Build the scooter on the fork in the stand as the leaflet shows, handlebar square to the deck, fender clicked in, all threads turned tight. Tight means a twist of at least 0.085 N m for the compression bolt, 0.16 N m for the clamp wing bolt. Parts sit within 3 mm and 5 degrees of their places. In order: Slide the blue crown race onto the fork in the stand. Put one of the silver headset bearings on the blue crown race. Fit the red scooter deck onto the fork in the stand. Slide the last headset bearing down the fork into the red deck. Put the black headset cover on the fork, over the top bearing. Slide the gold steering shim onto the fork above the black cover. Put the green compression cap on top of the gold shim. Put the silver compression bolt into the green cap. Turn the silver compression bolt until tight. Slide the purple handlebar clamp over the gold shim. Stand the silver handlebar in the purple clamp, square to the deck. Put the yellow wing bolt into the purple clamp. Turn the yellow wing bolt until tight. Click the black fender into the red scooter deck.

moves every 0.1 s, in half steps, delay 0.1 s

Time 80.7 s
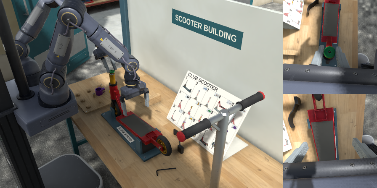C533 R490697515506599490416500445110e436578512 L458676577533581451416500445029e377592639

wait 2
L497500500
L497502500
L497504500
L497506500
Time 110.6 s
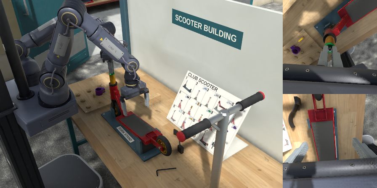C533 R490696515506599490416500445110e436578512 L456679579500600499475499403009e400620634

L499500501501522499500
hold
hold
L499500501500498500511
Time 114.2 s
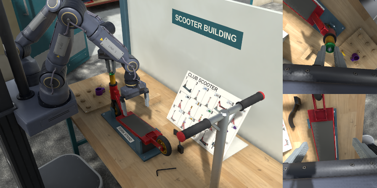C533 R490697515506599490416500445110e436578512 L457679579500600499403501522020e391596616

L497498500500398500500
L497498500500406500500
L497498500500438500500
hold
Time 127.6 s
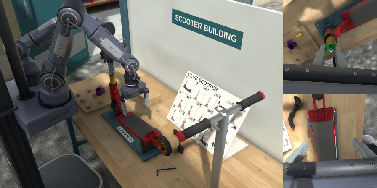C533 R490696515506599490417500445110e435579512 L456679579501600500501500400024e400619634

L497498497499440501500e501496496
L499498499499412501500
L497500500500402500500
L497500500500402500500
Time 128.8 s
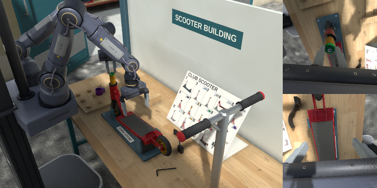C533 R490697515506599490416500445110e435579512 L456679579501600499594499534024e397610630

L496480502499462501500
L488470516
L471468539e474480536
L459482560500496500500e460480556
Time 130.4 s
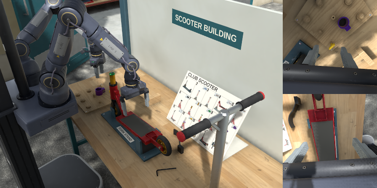C533 R490696515506599490416500445110e436578512 L430710627500600500527500596059e374606658

L465584563500466500500
L467572555500470500500
L475552540501480499500
L485530524501488499500
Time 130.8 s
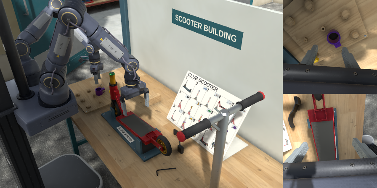C533 R490696515506599490416500445110e436578512 L423727639500600499504501600060e373613664

hold
L499502501
hold
hold
hold
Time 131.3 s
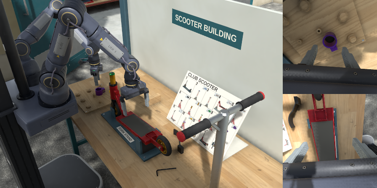C533 R490696515506599490416500445110e436578512 L422730641500600500501500600060e373615665

L497504500
L497514500
L497528500
L497536500
L496542499
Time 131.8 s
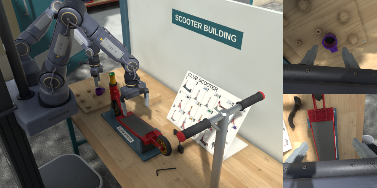C533 R490696515506599490416500445110e436578512 L422733641500600500501500600060e374617666

L499542499e517534502
L499542499e516536504
L497538500
L497526500
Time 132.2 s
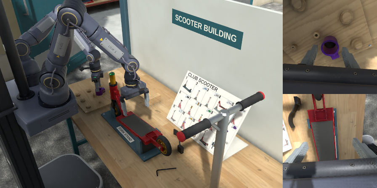C533 R490697515506599490416500445110e435579512 L422742641500600500501500600060e378624666

L497516500
hold
hold
hold
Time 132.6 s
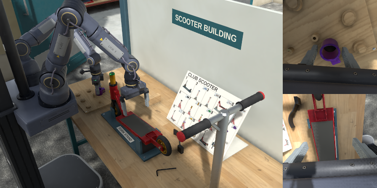C533 R490696515506599490416500445110e435579512 L422747641500600500501500600060e380627666

L499498499500500500494
hold
hold
L499500501
L499500501500500500494
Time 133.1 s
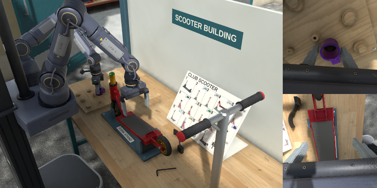C533 R490697515506599490416500445110e435579512 L422747641500600500501500600054e380627666

hold
L497498500500500500494
hold
hold
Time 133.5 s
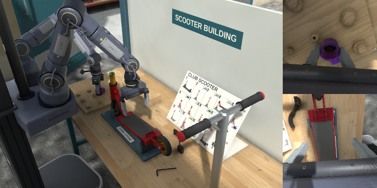C533 R490697515506599490416500445110e435579512 L422747641500600500501500600046e380627666

hold
L499498499501500499494
hold
hold
hold
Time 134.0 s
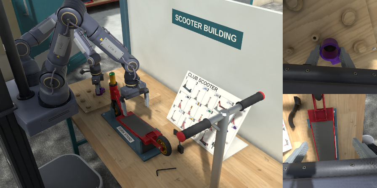C533 R490696515506599490416500445110e435579512 L422747641500600500501500600046e380626665

L497486500
L497472500
L500452497500504500500
L504438490500508500500
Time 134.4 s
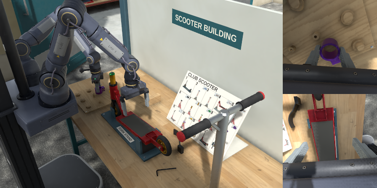C533 R490696515506599490416500445110e435579512 L422743641500600500501500600046e379624665

L509438479499518501500
L515450467499528501500
L520458461500536500500
L523462458499540499500e508496491
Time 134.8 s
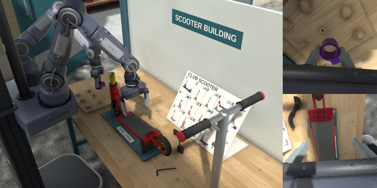C533 R490696515506599490416500445110e435579512 L425731636500600500517500599046e377617664

L522460457499538499500e507496493
L522454457500540500500
L523438453500540500500
L526424450500538500500
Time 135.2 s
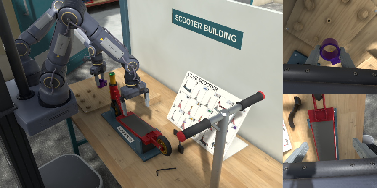C533 R490697515506599490416500445110e436578512 L430722627500600500545500589046e379615661

L527412446500538500500
L527408446500538500500
L527404446500540500500e507478476
L528406447500538500500e508484477
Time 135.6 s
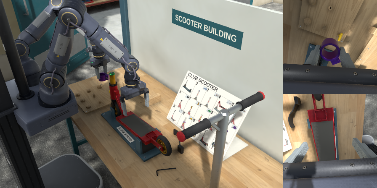C533 R490697515506599490416500445110e436578512 L436703615500600500569500573046e380609656

L528408447500538500500
L528406444500540500500
L527404446500540500500
L527408446500538500500
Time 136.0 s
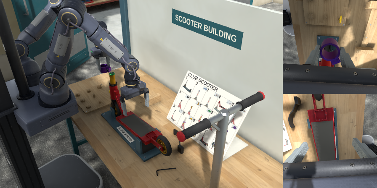C533 R490697515506599490416500445110e435578512 L443683603499600500587500550046e382605649

L530422440499540499500
L534442433499540499500
L539474427500538500500e551522444
L539498424500534500500e554532441
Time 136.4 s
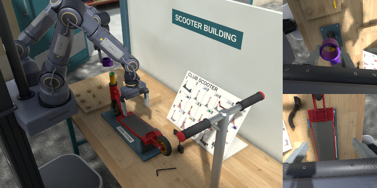C533 R490696515506599490416500445110e435578512 L450669590499600500597501523046e387603639

L531510438500526500500
L518506461500516497500
L507502481500508497500
hold
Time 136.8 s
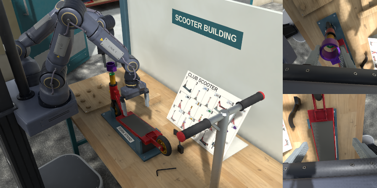C533 R490697515506599490416500445110e435578512 L456670579499600500600501506046e396608629

hold
hold
L496502502
L496504502
L499510501
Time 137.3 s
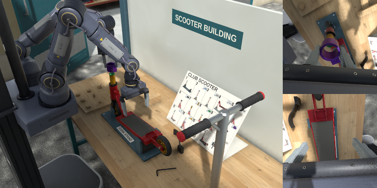C533 R490697515506599490416500445110e435578512 L456671579500600500600500505046e396608628

L497518500500498500500
L497532500
L497542500
L497554500
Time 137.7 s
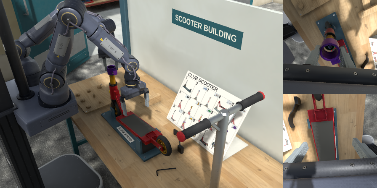C533 R490697515506599490416500445110e435578512 L457676579499600500600500506046e397609629

L496558502
L496554502
L497540500e510524507
L497522500
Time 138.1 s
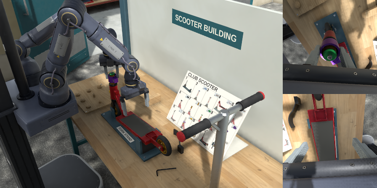C533 R490697515506599490416500445110e435578512 L457688579499600500600501506046e399614630

L496512499500500500514
hold
L497500500
hold
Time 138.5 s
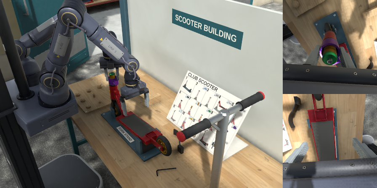C533 R490696515506599490416500445110e436578512 L456690579500600500600500506046e400616630

hold
hold
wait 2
L497484500
L497466500
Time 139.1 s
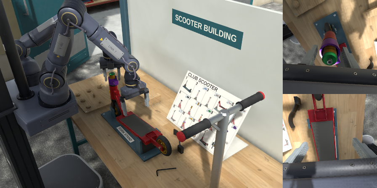C533 R490697515506599490416500445110e436578512 L457691579499600500600501506060e400616630

L496444502
L494434506500498500500
L491454524500492500500
L487490543500486500500
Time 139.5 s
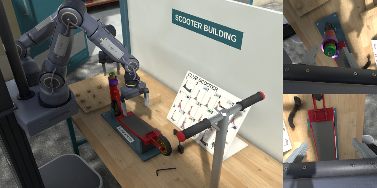C533 R490697515506599490416500445110e436578512 L456680579499600500600501507060e398611630

L480532564499480499500
L478558575499476499494e479514560
L476572580500474500500e479522560
L476576577500474500500e480522553
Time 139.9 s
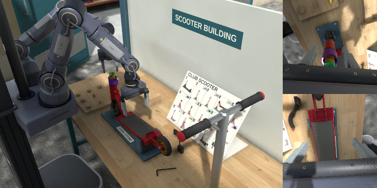C533 R490697515506599490416500445110e436578512 L453685592500600500598500521060e393611640

L476582574500474500494e483524547
L479582568500478500500e487530543
L479586566500478500494e490536540
L479588566501478499500e492540537
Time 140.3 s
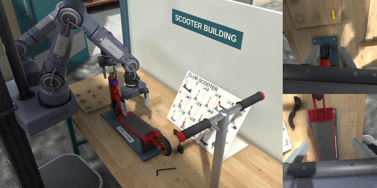C533 R490696515506599490416500445110e435579512 L449702607500600499592500538050e389616650

L480586561501480499494e494540533
L483578556500482500500e494536527
L485562544500486500494
L491536527500492500500
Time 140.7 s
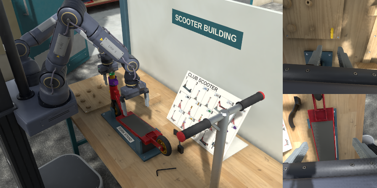C533 R490697515506599490416500445110e435578512 L445721621500600500586500552038e387624657

L493516513500496500494
hold
L497498500501500499494
hold
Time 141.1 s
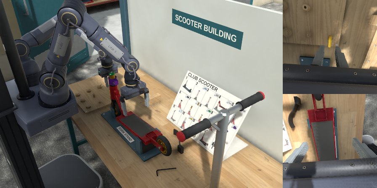C533 R490696515506599490416500445110e435579512 L444727624500600500583500555026e387627659

hold
L499502501
L499508501
L497518500
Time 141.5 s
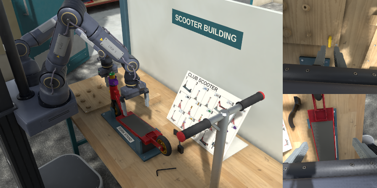C533 R490696515506599490416500445110e435579512 L444727624500600500583500555020e387627659

L497524500
L497530500
L499534499
L497534500
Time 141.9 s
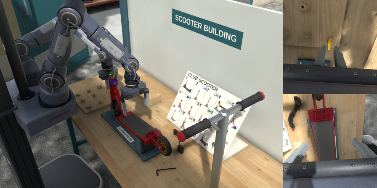C533 R490697515506599490416500445110e435579512 L444732624500600500583500555020e389630658

L497534500
L499526501
L497516500
L497506500
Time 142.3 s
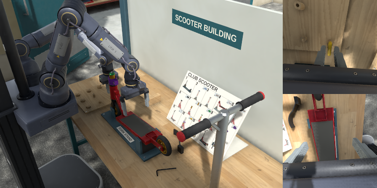C533 R490697515506599490416500445110e435579512 L444739624500600500584500555020e391634658

hold
hold
L497498500500500500480
hold
hold
